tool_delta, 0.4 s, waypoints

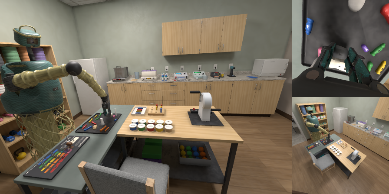R -504 660 1333, 1 100 0, -99 1 17, 40. Base. Camera 712, -2 33 94, 100 6 0

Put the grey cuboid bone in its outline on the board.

R520506463500500493487 B500500500
